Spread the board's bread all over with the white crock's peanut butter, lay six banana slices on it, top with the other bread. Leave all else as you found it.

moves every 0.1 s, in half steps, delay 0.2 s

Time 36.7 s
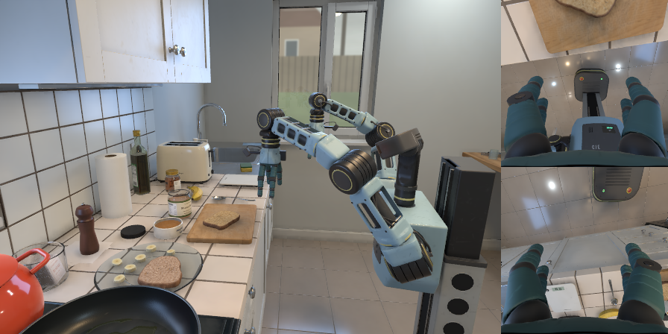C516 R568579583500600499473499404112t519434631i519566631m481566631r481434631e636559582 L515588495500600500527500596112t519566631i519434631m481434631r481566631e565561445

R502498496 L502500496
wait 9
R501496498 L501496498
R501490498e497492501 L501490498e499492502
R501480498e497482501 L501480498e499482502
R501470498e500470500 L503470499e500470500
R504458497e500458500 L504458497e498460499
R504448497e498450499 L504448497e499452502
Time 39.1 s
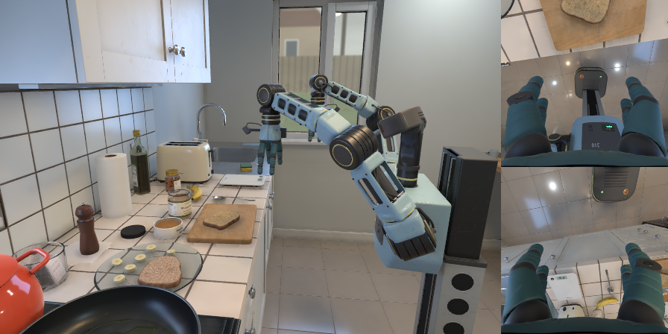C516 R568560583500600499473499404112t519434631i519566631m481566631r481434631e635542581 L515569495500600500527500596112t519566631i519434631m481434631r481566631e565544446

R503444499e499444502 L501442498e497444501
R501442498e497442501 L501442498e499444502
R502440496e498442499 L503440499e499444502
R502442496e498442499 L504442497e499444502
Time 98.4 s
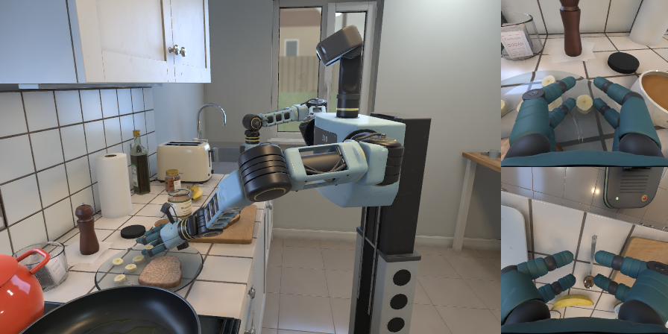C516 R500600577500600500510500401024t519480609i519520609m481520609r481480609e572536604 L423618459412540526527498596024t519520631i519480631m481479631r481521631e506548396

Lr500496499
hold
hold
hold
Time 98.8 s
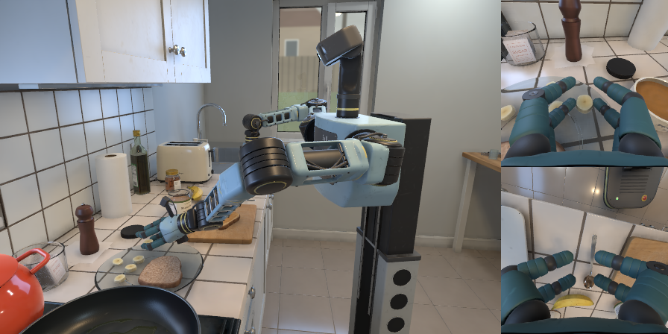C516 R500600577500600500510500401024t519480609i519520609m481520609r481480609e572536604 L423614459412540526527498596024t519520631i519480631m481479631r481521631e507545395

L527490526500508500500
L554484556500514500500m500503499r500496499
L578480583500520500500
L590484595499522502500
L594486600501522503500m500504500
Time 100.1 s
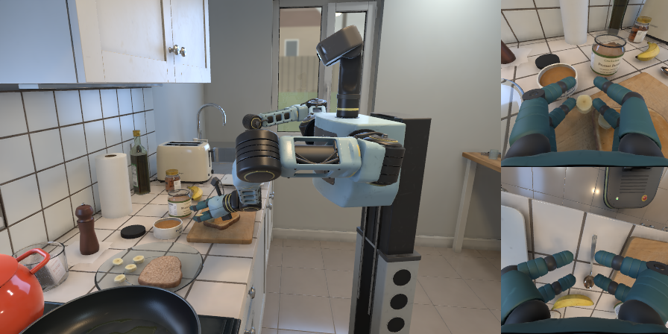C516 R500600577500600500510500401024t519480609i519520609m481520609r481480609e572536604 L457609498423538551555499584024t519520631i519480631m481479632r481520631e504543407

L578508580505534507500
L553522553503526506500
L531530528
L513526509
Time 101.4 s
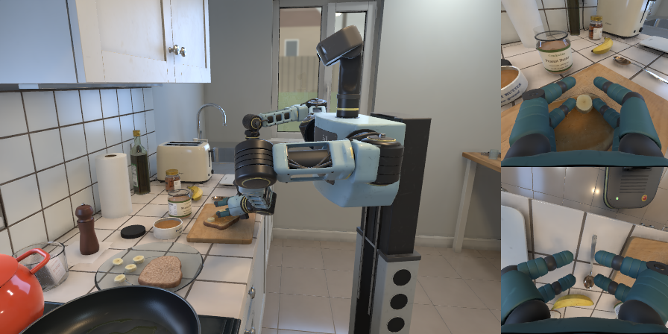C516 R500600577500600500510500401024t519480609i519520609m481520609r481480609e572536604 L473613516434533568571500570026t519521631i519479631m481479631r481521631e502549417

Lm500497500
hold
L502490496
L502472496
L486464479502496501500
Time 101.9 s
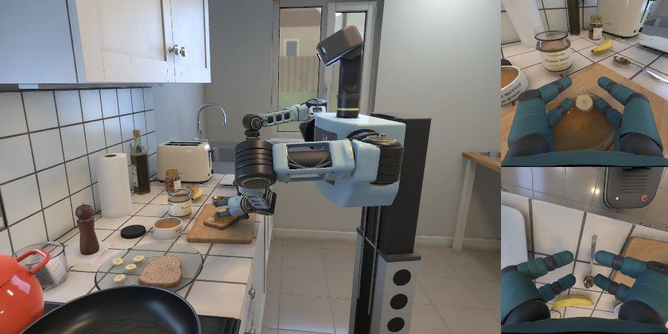C516 R500600577500600500510500401024t519480609i519520609m481520609r481480609e572536604 L473613516434533567571500570035t519526631i519475631m481475631r481525631e502549417

L459470453502492501500
L435484427502486501500
L417496408502484501500
L412500401501484503500
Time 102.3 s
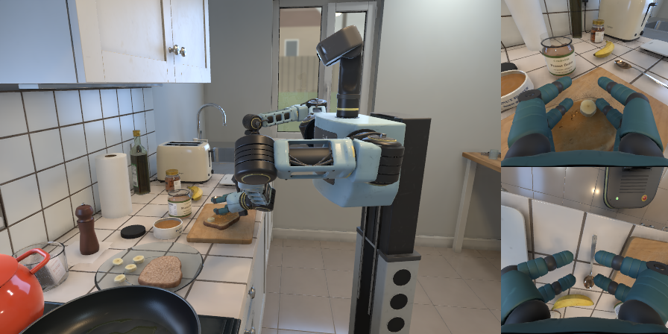C516 R500600577500600500510500401024t519480609i519520609m481520609r481480609e572536604 L471609513433532567570500571035t519526631i519475631m481474631r481526631e502546415

L410504397501484503500
L410504397501484503500
L410504397501482503500
L410506397501482503500
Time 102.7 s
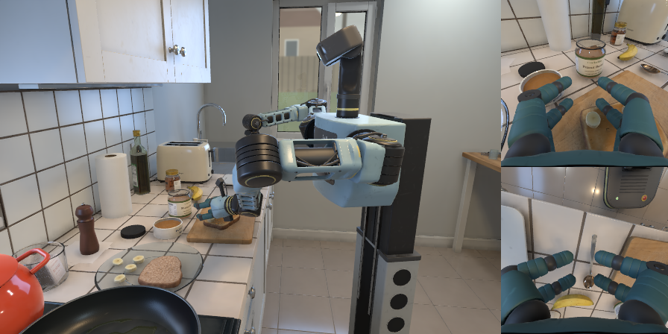C516 R500600577500600500510500401024t519480609i519520609m481520609r481480609e572536604 L457609498427531561564500577035t519526631i519475631m481474631r481526631e504545404

L410506397501482503500
L408506396501482503500
L410506397503480504500
L409508399504480502500
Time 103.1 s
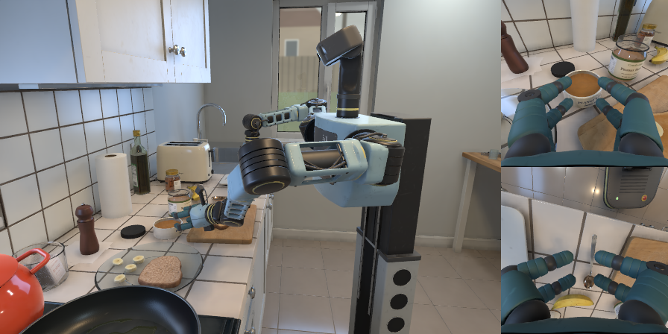C516 R500600577500600500510500401024t519480609i519520609m481520609r481480609e572536604 L442610482421530554557500582035t519526631i519475631m481474631r481526631e507546396

L409508399501478503500
L410510397501478503500
L411510398501476503500
L414510402501474503500
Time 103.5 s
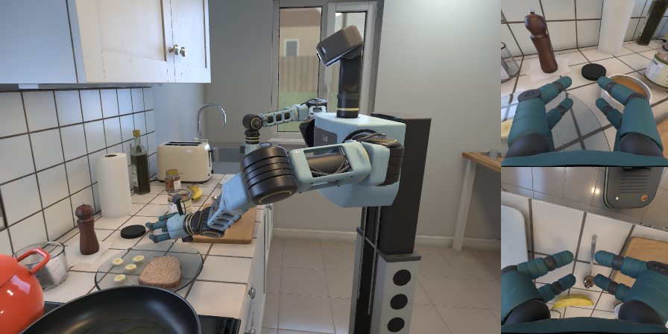C516 R500600577500600500510500401024t519480609i519520609m481520609r481480609e572536604 L427611466416529546548500588035t519526631i519475631m481474631r481526631e509549391

L417514408501470503500
L435512427501472503500e497532514
L461508454e495526513
hold
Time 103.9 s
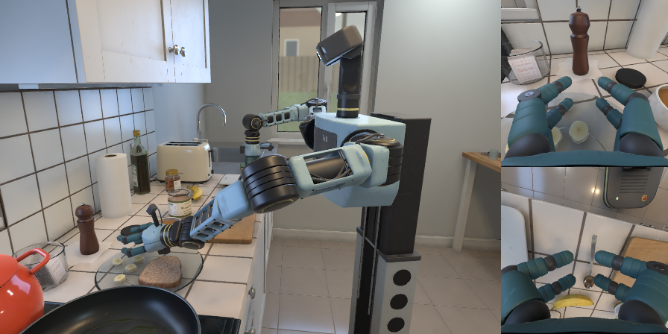C516 R500600577500600500510500401024t519480609i519520609m481520609r481480609e572536604 L412613450410527534535500593035t519526631i519475631m481474631r481526631e509553391

hold
hold
hold
L502516501501500503500
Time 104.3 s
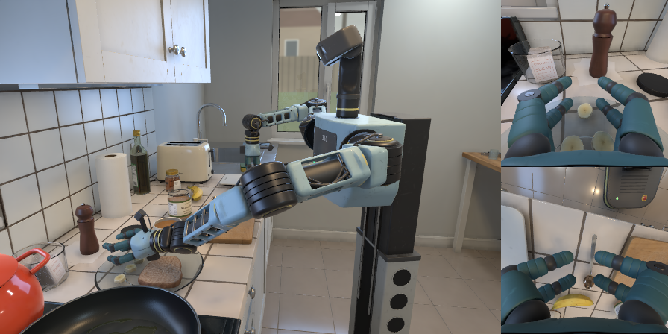C516 R500600577500600500510500401024t519480609i519520609m481520609r481480609e572536604 L407614444407527527528500596035t519526631i519475631m481474631r481526631e508556392

L502530501
L502538501
L503532499
L503522499
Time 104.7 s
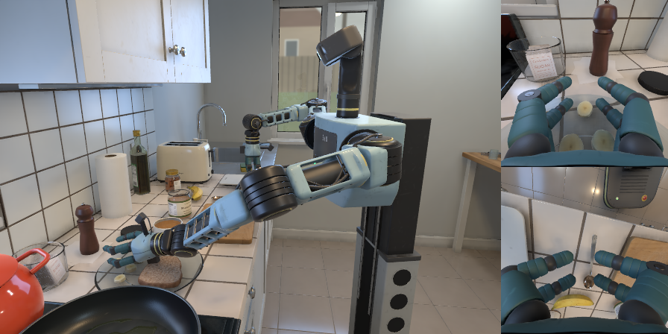C516 R500600577500600500510500401024t519480609i519520609m481520609r481480609e572536604 L407617445407526527528500596035t519526631i519475631m481474631r481526631e508558393

hold
hold
hold
hold
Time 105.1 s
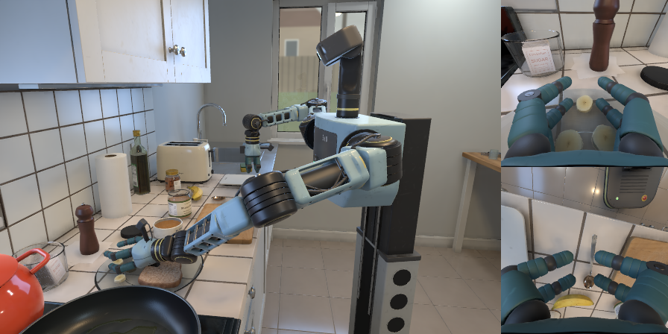C516 R500600577500600500510500401024t519480609i519520609m481520609r481480609e572536604 L407620445407525527528500596035t519526631i519475631m481474631r481526631e509561394

L501500498t500494500i500504501m500504501r500495500
L501498498i500504500
Li500505500m500505500r500495500
Lt500498499i500503499m500503499r500497499
Lt500498499i500503499m500503499r500497499
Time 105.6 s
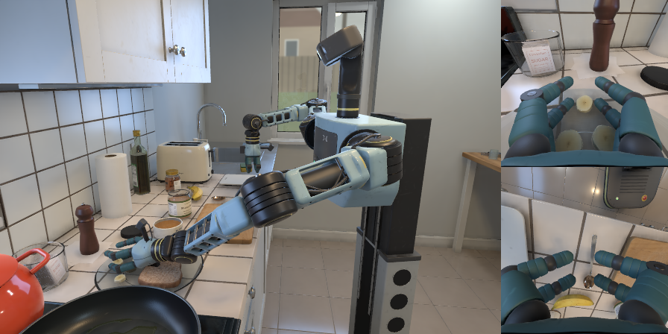C516 R500600577500600500510500401024t519480609i519520609m481520609r481480609e572536604 L407620445407525527528500596028t519521631i519477631m481476632r481523631e508561394

Li500502500
Lt500499500
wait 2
L504498497r500499500
L504492497
L504482497t500501500m500502500
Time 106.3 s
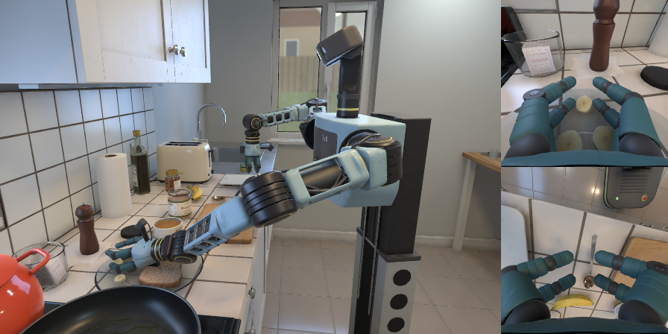C516 R500600577500600500510500401024t519480609i519520609m481520609r481480609e572536604 L406620445407525527528500596022t519519631i519481631m481478631r481521631e508561394

L501466498m500503500r500498500
L501458498
L503464499
Lr500498500
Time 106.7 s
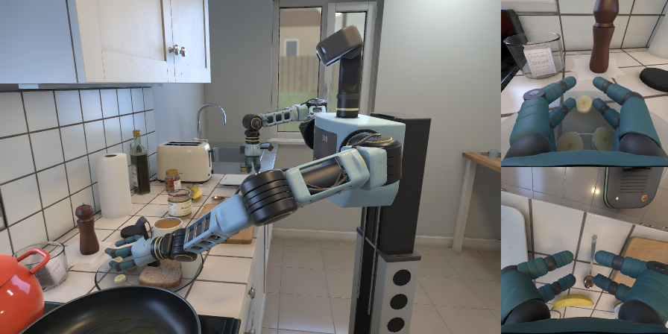C516 R500600577500600500510500401024t519480609i519520609m481520609r481480609e572536604 L407618445407525527528500596023t519519631i519481631m481479631r481521631e509559393

Lm500502500
hold
Lr500497500
hold
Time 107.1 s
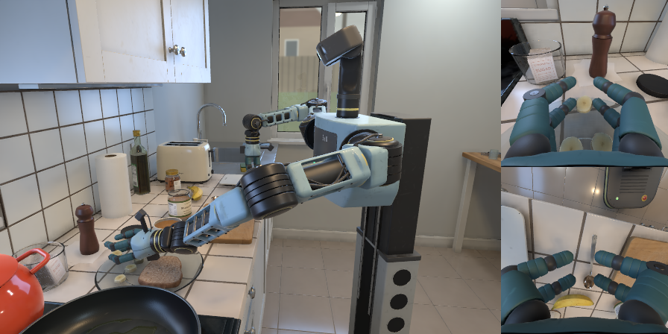C516 R500600577500600500510500401024t519480609i519520609m481520609r481480609e572536604 L407614445407525527528500596023t519520631i519481631m481480631r481520631e509556392

L518494512m500503499
L546486536498498495500
L577480559498498492500
L599480578498496492500
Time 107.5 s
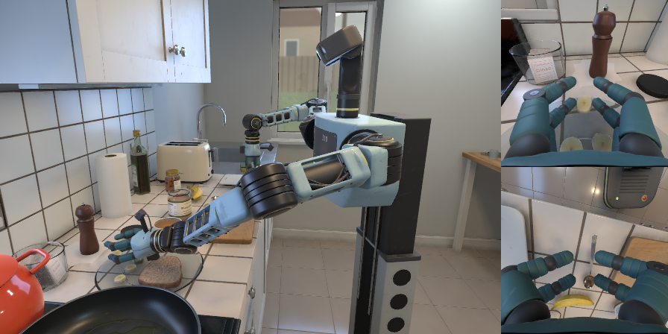C516 R500600577500600500510500401024t519480609i519520609m481520609r481480609e572536604 L407614445407525527528500596023t519520631i519481631m481480632r481520632e509556392

L611484584498496492500
L614488588
L614490588498498495500r500497499
L616490589500498496500
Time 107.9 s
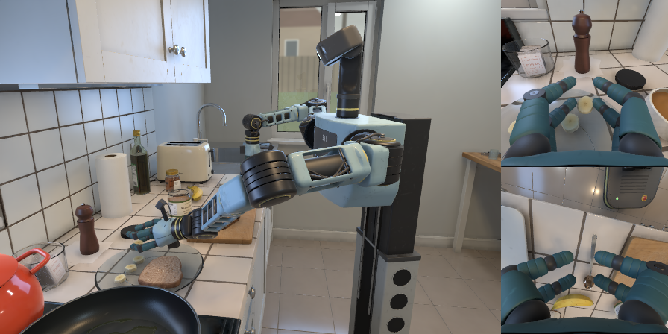C516 R500600577500600500510500401024t519480609i519520609m481520609r481480609e572536604 L420611456408529525526500597023t519520631i519481631m481480631r481520632e508549392

L616490589500496496500
L617490592499496497500
L617492592499496497500
L617494592
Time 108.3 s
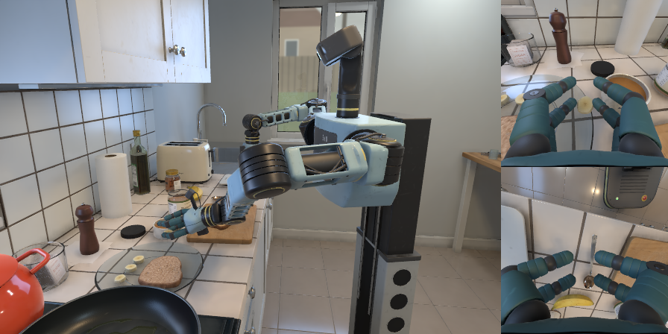C516 R500600577500600500510500401024t519480609i519520609m481520609r481480609e572536604 L438609470408532523525500597023t519520631i519481631m481480631r481520632e506548397

L615494591500496500500
L616494589500496500500r500497498
L610498586500494500500m500503499
L604506578500494500500
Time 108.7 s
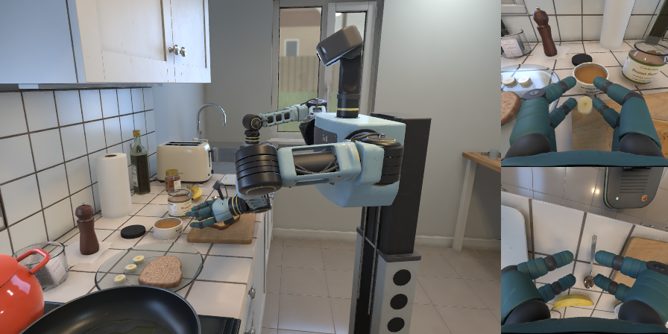C516 R500600577500600500510500401024t519480609i519520609m481520609r481480609e572536604 L456608485408533521523500597023t519520631i519481631m481480631r481520631e503550408

L581516561
L551528536
L524530515502498501500
Lr500498500
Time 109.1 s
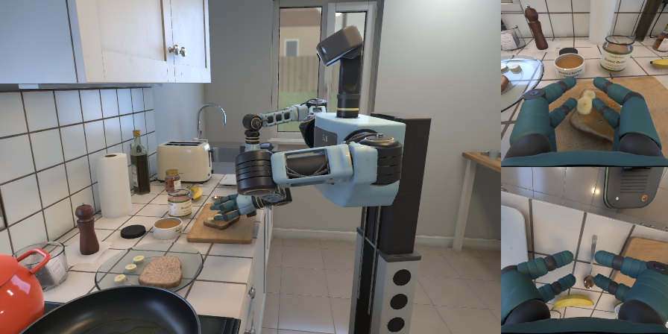C516 R500600577500600500510500401024t519480609i519520609m481520609r481480609e572536604 L473609498407533518520500598023t519520631i519481631m481480631r481519630e503556423

hold
hold
hold
hold
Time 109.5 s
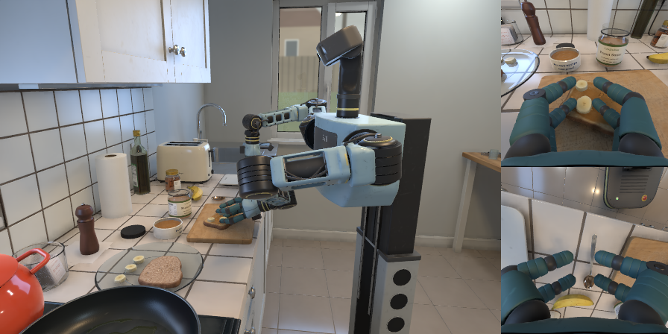C516 R500600577500600500510500401024t519480609i519520609m481520609r481480609e572536604 L475613500407533518519500598023t519520631i519481631m481481631r481520631e503560426

Lt500507500i500493500m500494500r500505500
Lm500493500r500506500
Lm500492500r500507500
Lm500496500r500504500
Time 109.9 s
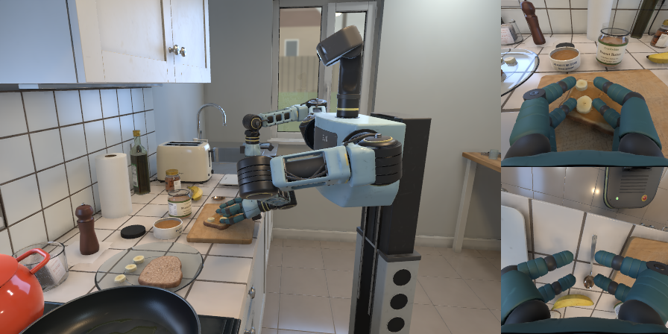C516 R500600577500600500510500401024t519480609i519520609m481520609r481480609e572536604 L475613500407533518519500598025t519521631i519480631m481480631r481521631e503560426

hold
Li500499500
L501490498
L499472497500496500500
L482466483500488500500
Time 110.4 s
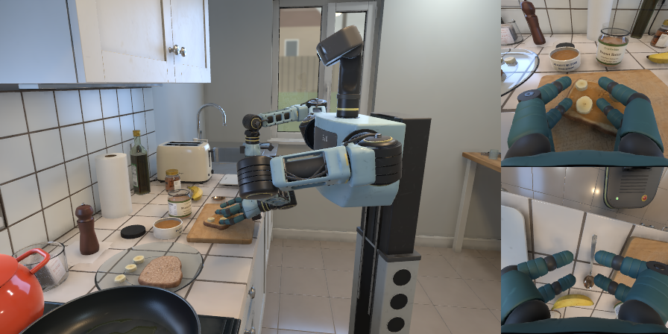C516 R500600577500600500510500401024t519480609i519520609m481520609r481480609e572536604 L475613500407533518519500598037t519527631i519474631m481473631r481527631e503560426

L454470459500476500500
L426484435500468500500
L408494417500464500500
L400500408498464499500
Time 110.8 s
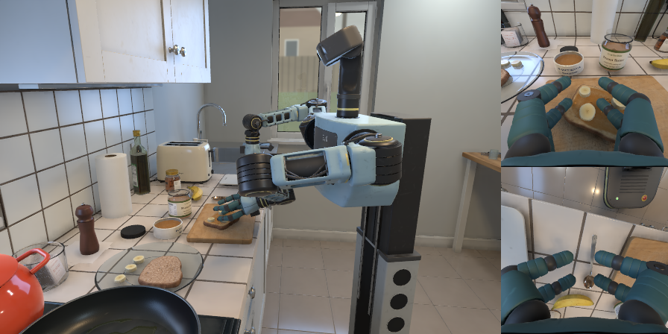C516 R500600577500600500510500401024t519480609i519520609m481520609r481480609e572536604 L473609498406533513514500599037t519527631i519474631m481473631r481527631e503558425

L397504404499466497500
L397506404499466497500
L400506403501468498500
L401508402502468496500
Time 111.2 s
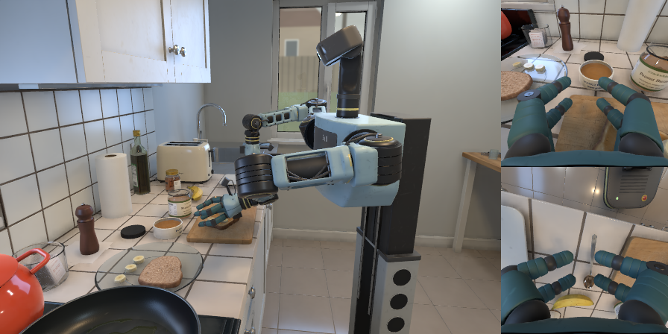C516 R500600577500600500510500401024t519480609i519520609m481520609r481480609e572536604 L457609484406534494494500600037t519527631i519474631m481473631r481527631e503557419

L401508402502470496500
L401510402502470496500
L402510400502468496500
L407514403503466495500
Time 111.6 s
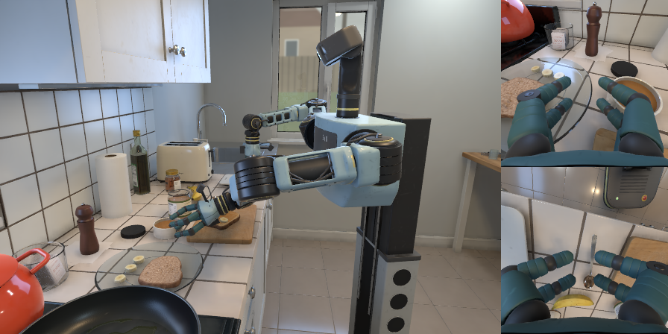C516 R500600577500600500510500401024t519480609i519520609m481520609r481480609e572536604 L440610468409536478476500597037t519527631i519474631m481473631r481527631e503557413

L412518406504466493500
L431518425504472493500
L459512453503482495500
hold
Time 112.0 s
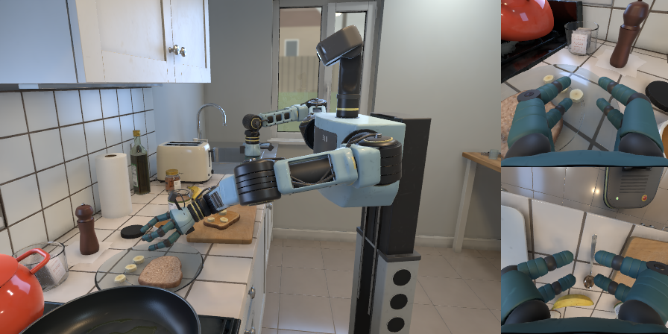C516 R500600577500600500510500401024t519480609i519520609m481520609r481480609e572536604 L424613453416538462459500591037t519527631i519474631m481473631r481527631e503559412

hold
hold
hold
L504514497500510500500
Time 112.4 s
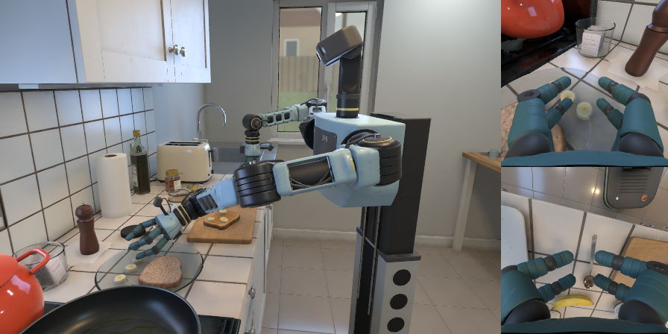C516 R500600577500600500510500401024t519480609i519520609m481520609r481480609e572536604 L419614447420541456452500588037t519527631i519474631m481473631r481527631e503560414

L505528496500518500500
L505536496
L505532496
L504520497500504500500
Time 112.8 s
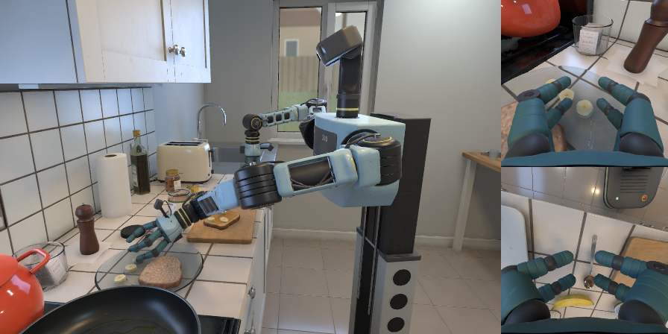C516 R500600577500600500510500401024t519480609i519520609m481520609r481480609e572536604 L419617447418541460456500590037t519527631i519474631m481473631r481527631e504560412

L503510499
hold
L503502499
hold
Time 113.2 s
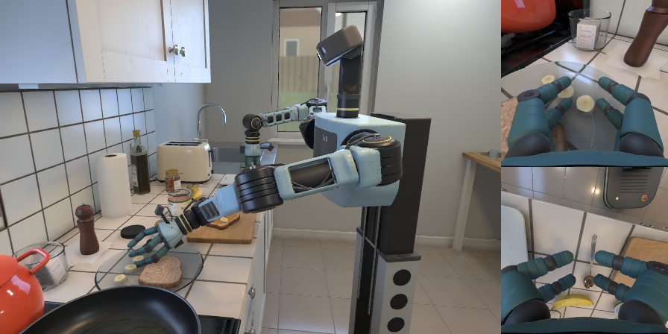C516 R500600577500600500510500401024t519480609i519520609m481520609r481480609e572536604 L419620447417541462459500591037t519527631i519474631m481473631r481526631e504562411

hold
L503498499t500496500i500505500m500505500r500495500
L503496499
Lt500496500i500505500m500505500
Lt500499500i500502500m500502500r500499500
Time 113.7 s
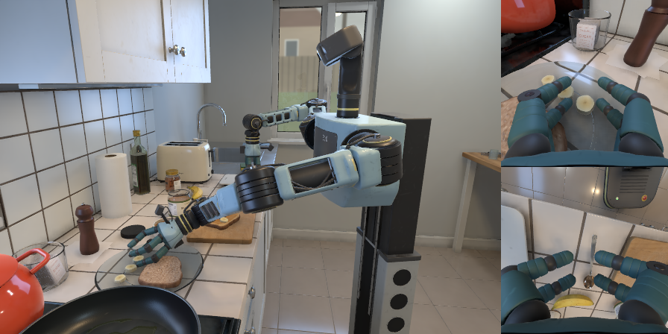C516 R500600577500600500510500401024t519480609i519520609m481520609r481480609e572536604 L419620447417541463459500591034t519525631i519475631m481475631r481525631e504562411

Li500501500m500501500r500499500
Lt500499500i500501500m500501500r500499500
Lt500499500m500502500
Li500501500
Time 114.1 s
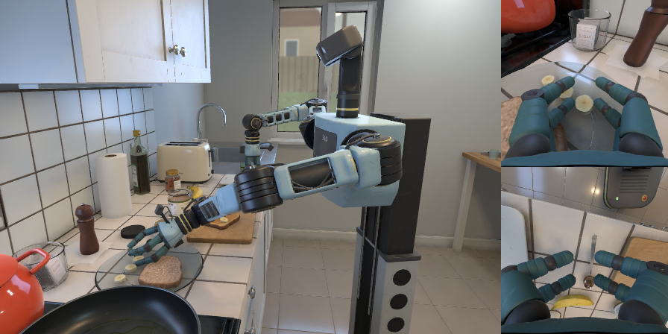C516 R500600577500600500510500401024t519480609i519520609m481520609r481480609e572536604 L419620447417541463459500591028t519523631i519478631m481477631r481523631e504562411

Li500501500r500498500
Li500501500
L503490499m500502499
L503480499
L502466496i500501500
L502458496
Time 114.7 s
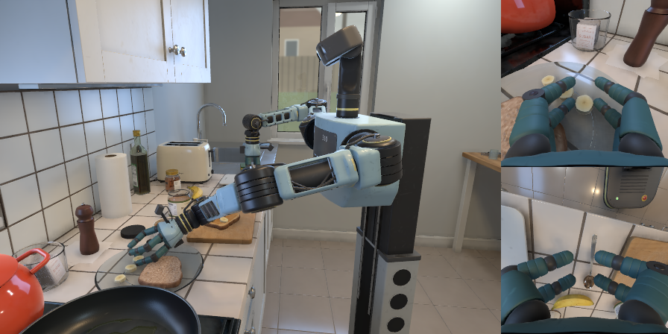C516 R500600577500600500510500401024t519480609i519520609m481520609r481480609e572536604 L419620447417541463459500591026t519522631i519480631m481478631r481522631e504562411

L502464496m500502500
hold
hold
Lt500501500m500501500r500499500
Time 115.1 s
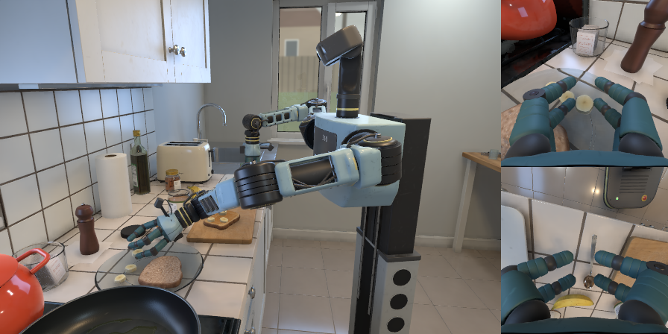C516 R500600577500600500510500401024t519480609i519520609m481520609r481480609e572536604 L419614447417541463459500591025t519522631i519481631m481478631r481522631e504559409

L503498499t500499500i500498500
Lr500498500
L517494516501502498500
L537488545504506493500
L562482576506510489500
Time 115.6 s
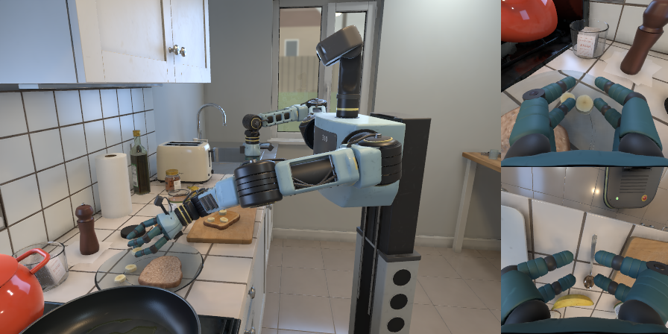C516 R500600577500600500510500401024t519480609i519520609m481520609r481480609e572536604 L419613447417541462459500591026t519521631i519480631m481478631r481522631e504558409

L580482597507512488500r500497499
L588484608504512488500m500502500
L591486610504510488500
L592488612504510488500
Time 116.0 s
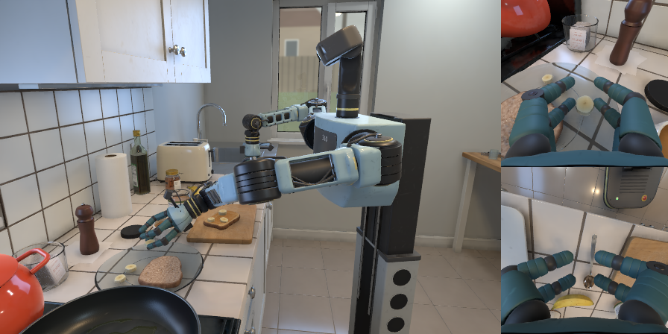C516 R500600577500600500510500401024t519480609i519520609m481520609r481480609e572536604 L427611456417545467463500593026t519521631i519479631m481478631r481522632e503557411

L592490612504510488500
L592490612504512488500m500503499
L592490612503512490500
L592490612503512490500
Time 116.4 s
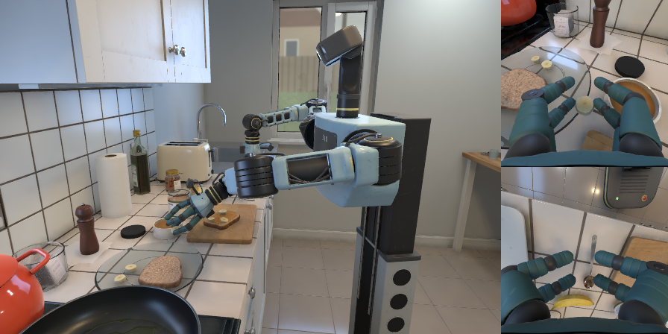C516 R500600577500600500510500401024t519480609i519520609m481520609r481480609e572536604 L441610475418551473469500595026t519521631i519479631m481478632r481521631e503557419

L592492612503512490500m500503499
L590496607503512490500r500497499
L585502600504514488500m500503499
L565512578503512490500
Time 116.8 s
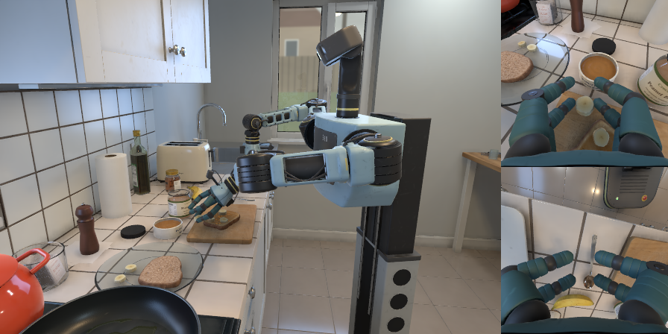C516 R500600577500600500510500401024t519480609i519520609m481520609r481480609e572536604 L456608493420556479475500597026t519521631i519479631m481478631r481521631e504558431

L541526547
L519528519
L507522504m500504499
hold
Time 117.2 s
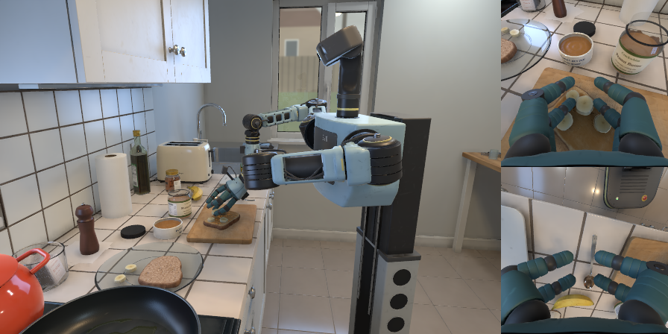C516 R500600578500600500510500401024t519480609i519520609m481520609r481480609e572536604 L467610507422561485481500598026t519521631i519479631m481479631r481521631e506560441

hold
hold
hold
Lt500506500i500494500m500496499r500504499
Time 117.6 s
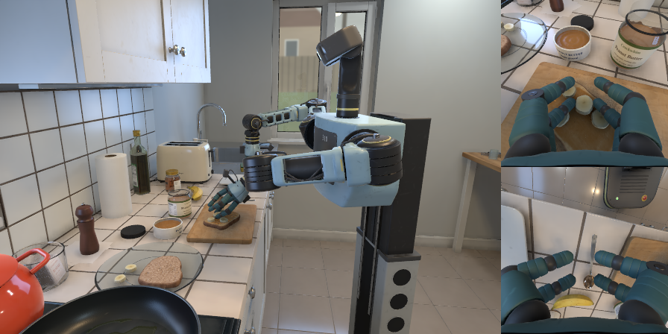C516 R500600577500600500510500401024t519480609i519520609m481520609r481480609e572536604 L467613508422561486482500598026t519521631i519479631m481479631r481521631e507561442

Lm500495499r500506499
Lm500495499
Lm500496500r500505500
L502488496r500504500
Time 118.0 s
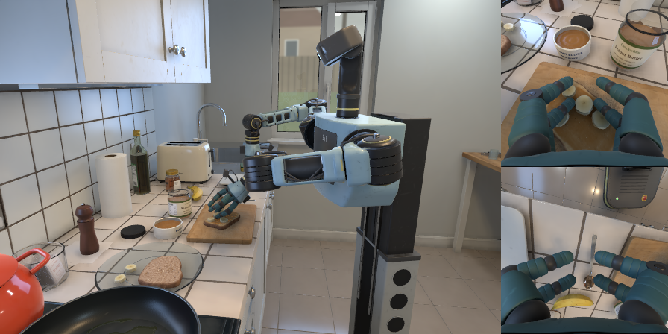C516 R500600577500600500510500401024t519480609i519520609m481520609r481480609e572536604 L467613508422561486482500598034t519525631i519475631m481477630r481523630e507561442

L502472496499498502500m500499501r500503501
L489466478499494506500
L467472446499486511500r500500501
L446484414497480514500r500499500
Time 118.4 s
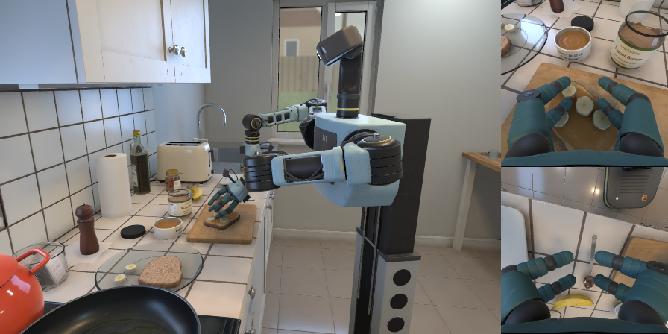C516 R500600577500600500510500401024t519480609i519520609m481520609r481480609e572536604 L467612508422561485482500598038t519527631i519473631m481473630r481528630e507560441

L432492394497478514500r500498500
L427498386495480513500
L424498383496480512500
L424502383496482512500
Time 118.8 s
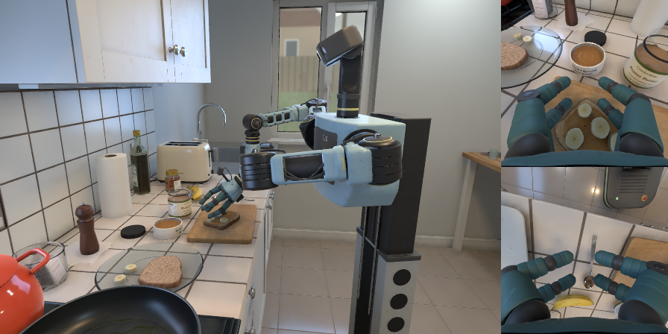C516 R500600577500600500510500401024t519480609i519520609m481520609r481480609e572536604 L460608497420556478473500596038t519527631i519473631m481473631r481528631e504558435

L424502383497482510500
L424502383497482510500
L424504383495480509500
L424506383495480509500
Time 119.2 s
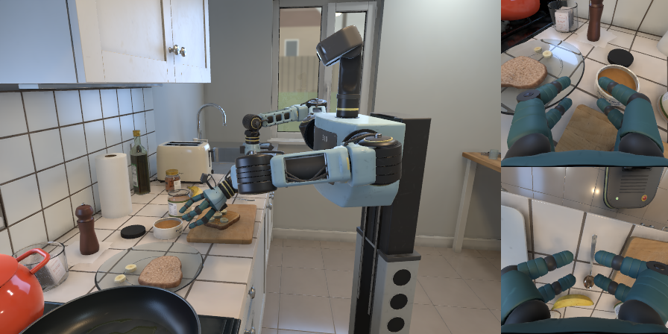C516 R500600577500600500510500401024t519480609i519520609m481520609r481480609e572536604 L448608479419550469464500593038t519527631i519473631m481473631r481527631e503557424

L423506384495480509500
L423508384496480507500
L423510384496480507500
L425516390496476507500
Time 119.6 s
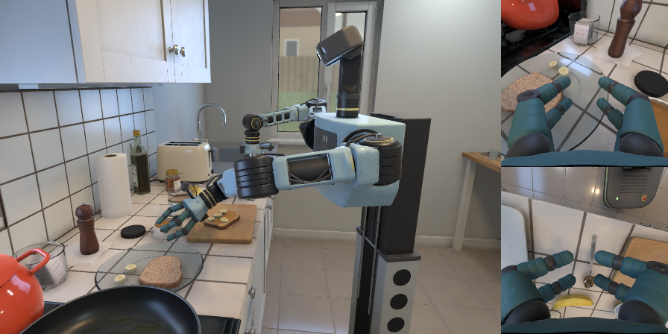C516 R500600577500600500510500401024t519480609i519520609m481520609r481480609e572536604 L435609460421546459454500589038t519527631i519473631m481473631r481527631e503556415

L429526399496474507500
L446526423497476505500
L468518454
hold
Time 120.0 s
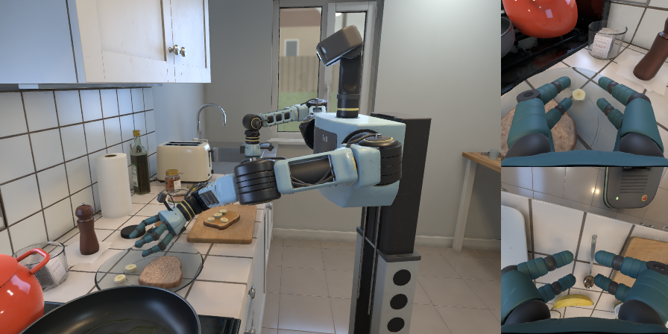C516 R500600577500600500510500401024t519480609i519520609m481520609r481480609e572536604 L422612442426542448443500582038t519527631i519473631m481473631r481527631e503559413

L499502493
hold
hold
L501516498500508500500
